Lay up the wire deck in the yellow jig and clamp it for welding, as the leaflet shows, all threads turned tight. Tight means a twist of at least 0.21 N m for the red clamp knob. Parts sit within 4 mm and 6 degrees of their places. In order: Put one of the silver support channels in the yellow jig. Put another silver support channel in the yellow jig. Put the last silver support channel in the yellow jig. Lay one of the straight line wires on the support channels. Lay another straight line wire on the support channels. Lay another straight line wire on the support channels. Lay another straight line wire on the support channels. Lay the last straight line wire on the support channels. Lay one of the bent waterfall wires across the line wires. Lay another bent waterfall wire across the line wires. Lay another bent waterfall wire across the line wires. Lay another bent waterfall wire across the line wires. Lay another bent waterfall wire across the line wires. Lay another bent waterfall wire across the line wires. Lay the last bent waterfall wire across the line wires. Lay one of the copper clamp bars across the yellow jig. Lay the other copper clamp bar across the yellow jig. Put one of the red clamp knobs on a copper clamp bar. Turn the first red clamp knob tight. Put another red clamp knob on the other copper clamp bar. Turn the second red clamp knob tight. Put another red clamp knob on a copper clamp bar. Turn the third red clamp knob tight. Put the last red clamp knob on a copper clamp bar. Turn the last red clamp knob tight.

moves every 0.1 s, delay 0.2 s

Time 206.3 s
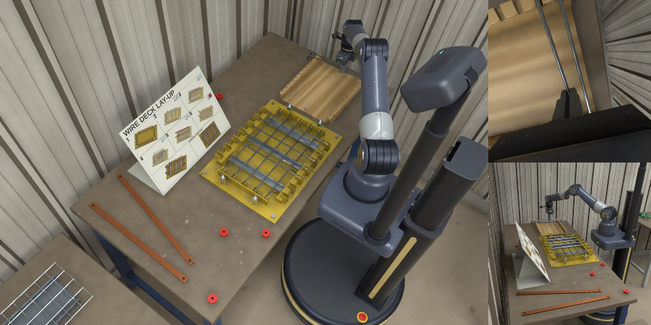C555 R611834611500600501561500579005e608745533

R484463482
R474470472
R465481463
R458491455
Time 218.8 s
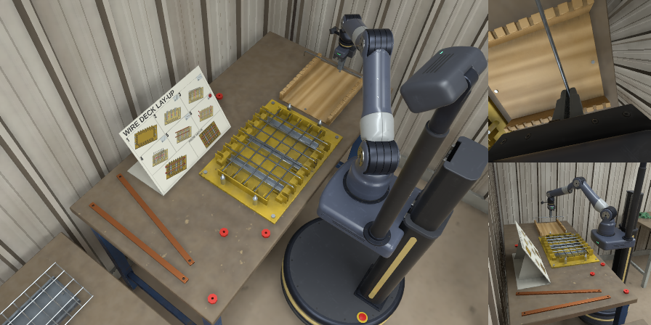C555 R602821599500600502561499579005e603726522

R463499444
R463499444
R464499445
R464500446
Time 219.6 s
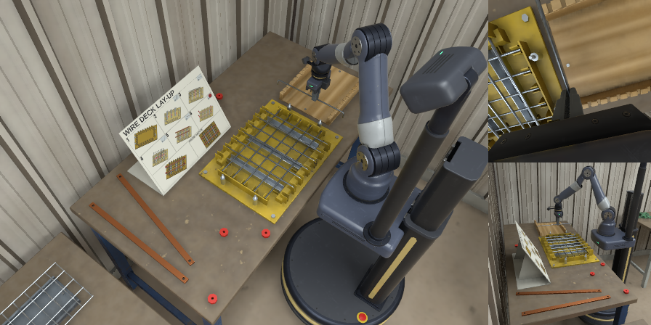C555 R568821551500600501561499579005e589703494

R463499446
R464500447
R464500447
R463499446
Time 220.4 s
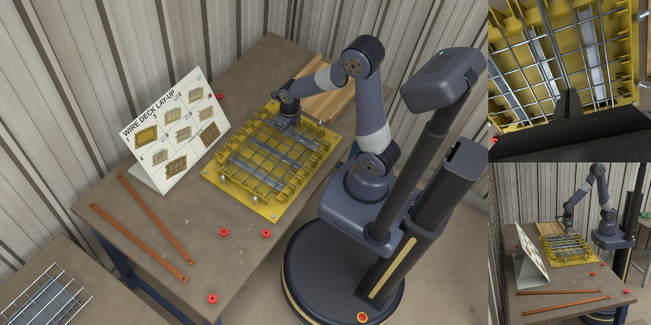C555 R535821504500600501561499579005e577697471

R462500447
R464500450
R471501458
R477502468
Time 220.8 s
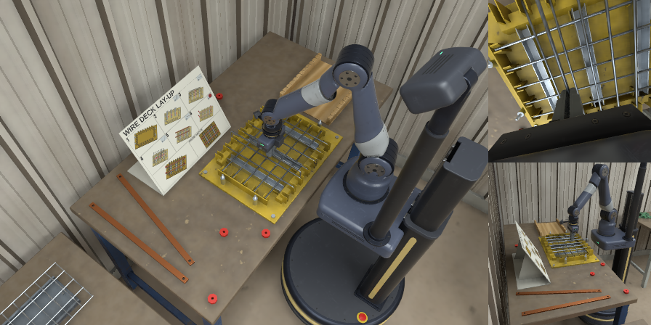C555 R518821480500600501561500579005e569698462

R485505481
R493508491
R498506498
hold
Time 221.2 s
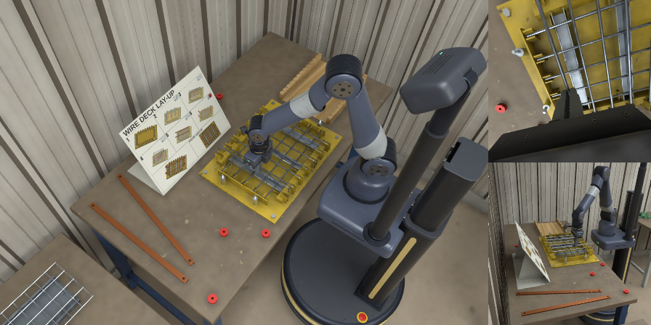C555 R508822466499600500561500579005e562700456

hold
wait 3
R502499501
hold
R501499501
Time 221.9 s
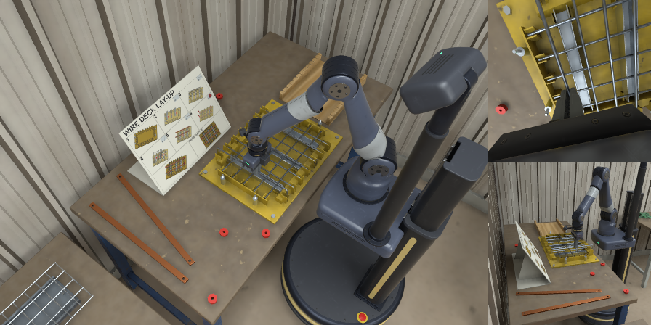C555 R507824465499600500561501579005e561701456

hold
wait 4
R501503501
R501507501
R501510501
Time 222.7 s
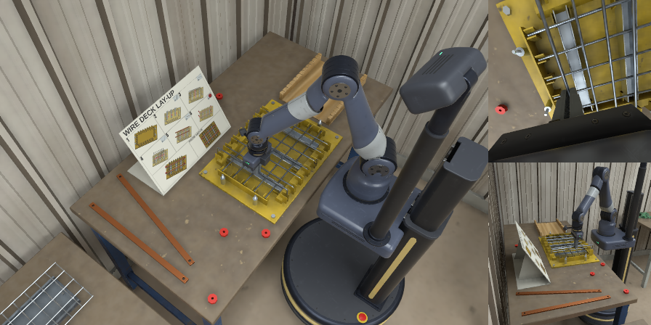C555 R507824466499600500561501579005e561701456

R500510500
R501511500
R501510500
R501510501
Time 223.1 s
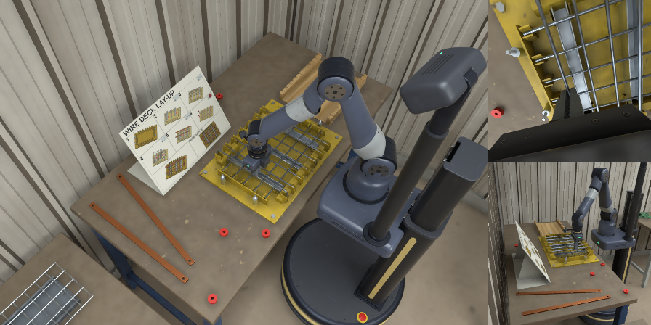C555 R507828466499600500561500579005e558703457

R500510501
R501511500
R501510500
R501506500
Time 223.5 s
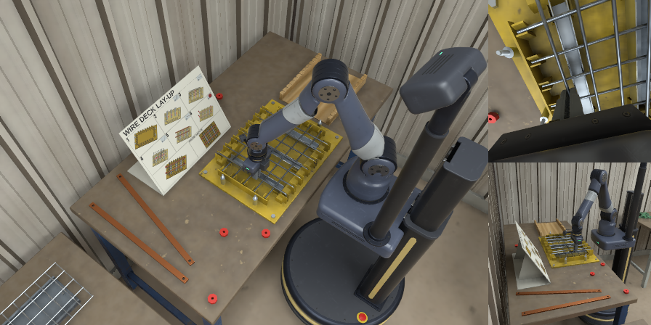C555 R507833466499600500561500579005e554706458

hold
hold
R501501500500500500511
hold
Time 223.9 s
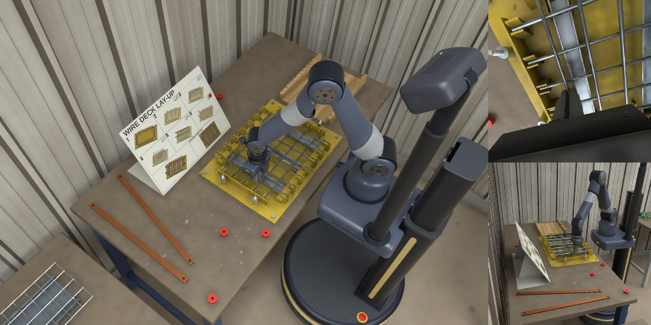C555 R507836466499600500561501579005e552707458

hold
hold
R501496501
R501492501
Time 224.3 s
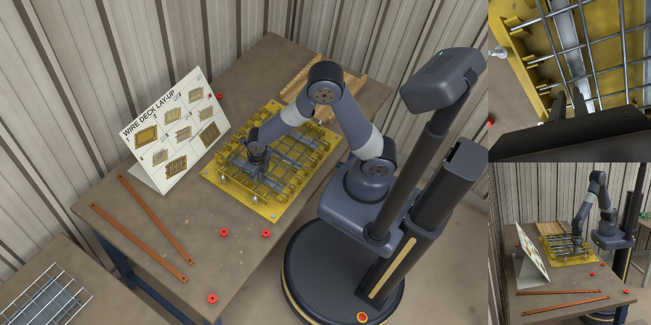C555 R507836466499600500561500579016e552707458

R501485500
R501478500
R501472501
R501468501
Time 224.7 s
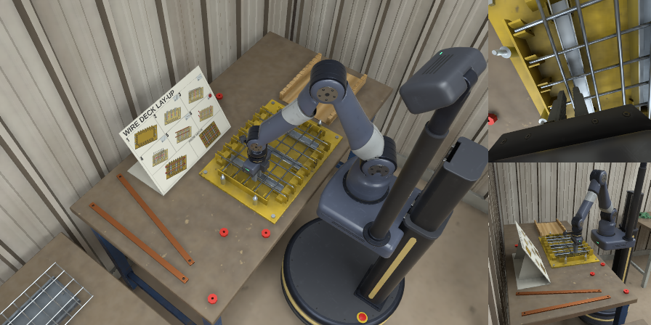C555 R507833466499600500561500579016e555705458

R501471500
R501479500
R501489500
hold
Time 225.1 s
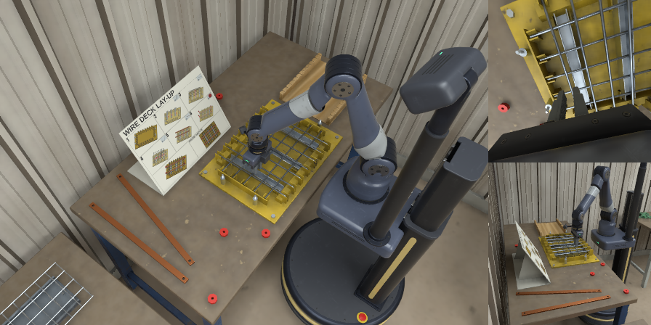C555 R507820466499600500561501579016e564700456

hold
hold
B500504500
R501499501 B501516500
B502532500
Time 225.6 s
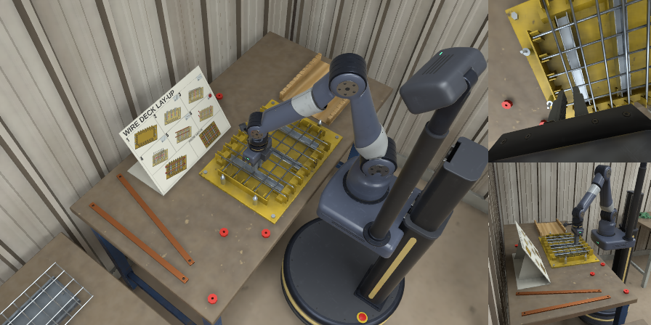C555 R507818466499600500561500579016e565699456

B503545500
B504550500
B504547499
B503538499
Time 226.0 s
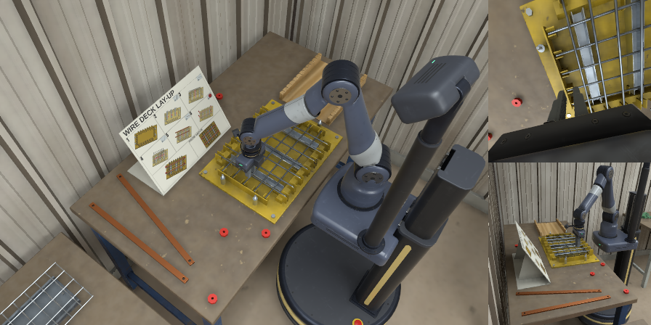C555 R499817457499600500561501579016e557699446

B501523500
hold
hold
hold
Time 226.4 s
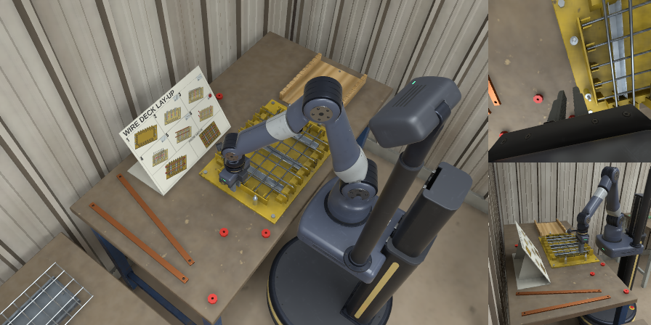C555 R488818444499600500561500579016e546699434

hold
R494498497500500500524
R487497495501500501500
R475497489502500503500
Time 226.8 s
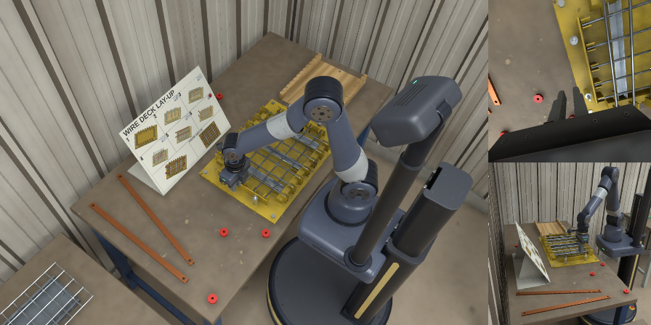C555 R488817444499600500561500579016e546699434

R463498483503500504500
R451498478504500506500
R443499475505500507500
R440499474506500509500
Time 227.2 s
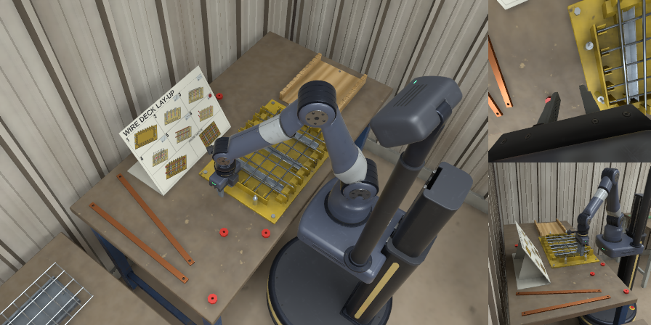C555 R477816440496600503561500579040e541701432

R440499474507500510500
R440499474507500510500
R440500473507501511500
R440501474508501511500
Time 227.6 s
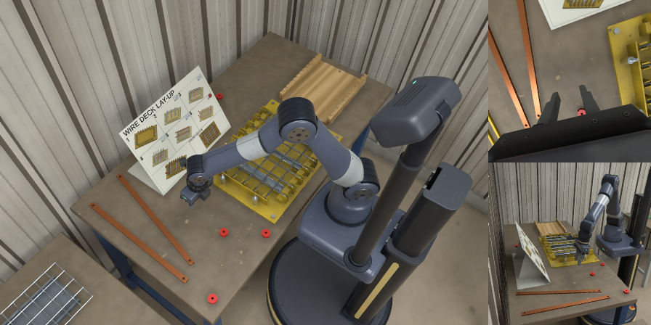C555 R451816429485598512562500579040e529710425

R441502475507500510500
R442506475506500510500
R444512476506500509500
R454521480505500507500
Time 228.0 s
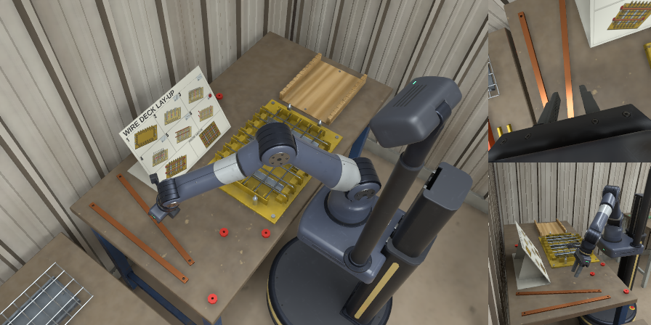C555 R424816418471593523562500578040e515724416

R466527486504500506500
R481526492
R494522498501499503500
R500512501
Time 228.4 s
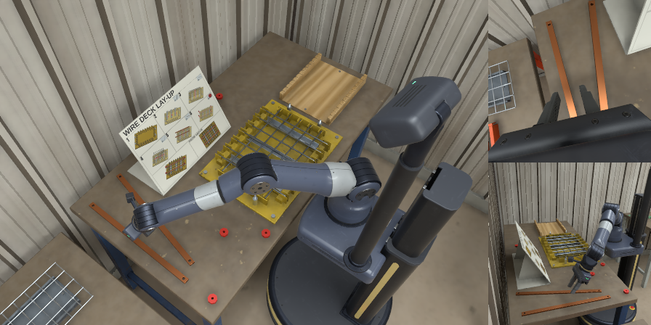C555 R403825409463588531563500578040e503747408

R501503501
hold
hold
hold
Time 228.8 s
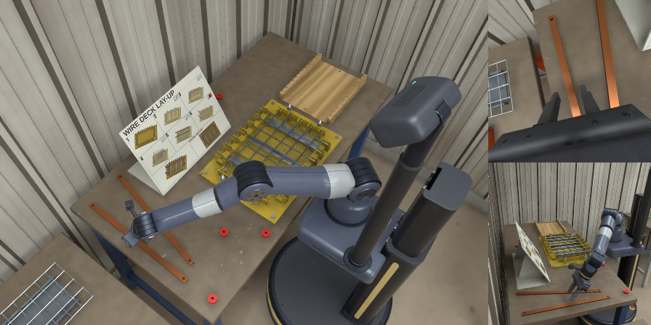C555 R401831408460586531562501578040e502752407

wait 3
R502498501
hold
hold
R501499500
hold
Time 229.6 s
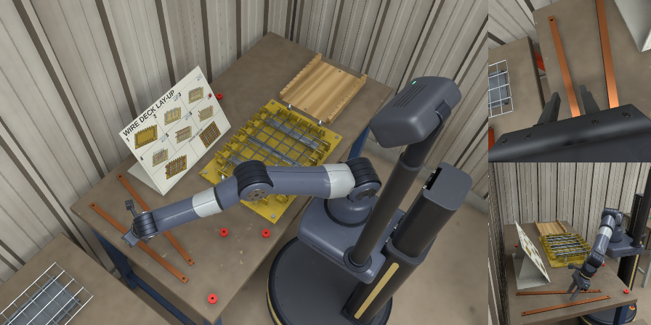C555 R401831408460586531562500578040e502751408

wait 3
R501503500
R501508500
R499514499
R498519498
R499519499
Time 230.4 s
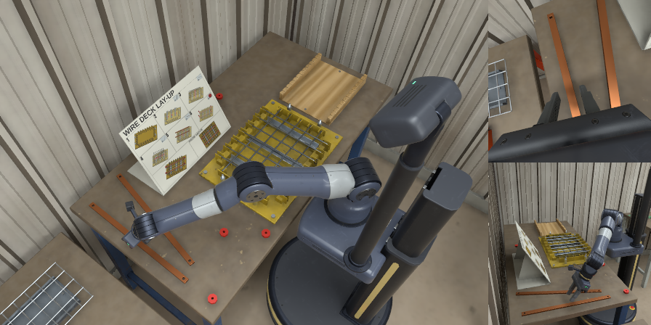C555 R401834408460586531562500578040e502752407

R501515500
R501512500
R501509500500500500460
R501504500
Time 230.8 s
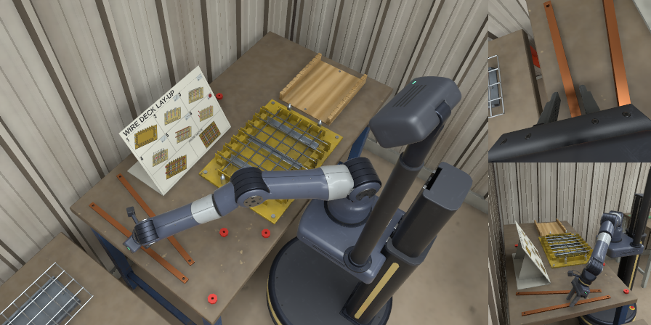C555 R400842408460586531562500578040e500759407

hold
hold
hold
hold
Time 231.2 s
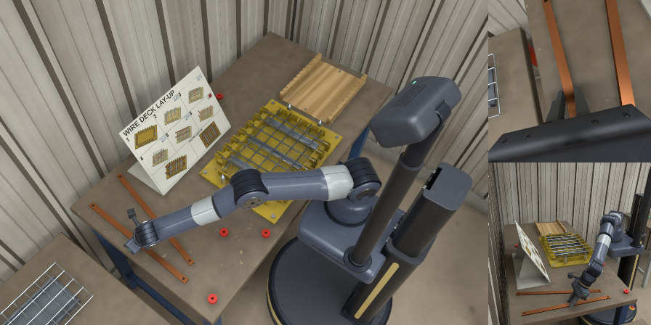C555 R400844408461586531562500578020e499761407

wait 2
R501493500
R501485500
R501470500499502500500
R502458500499504500500
R505445499498507500500
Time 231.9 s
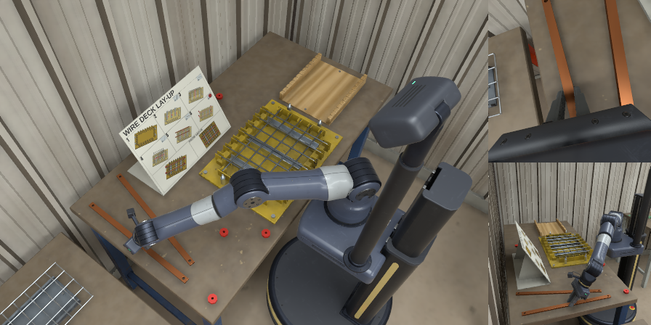C555 R400842408461587531562500578020e500759407

R509439497498508500500
R515439495498509500500
R522450494498509499500
R530465492498509499500
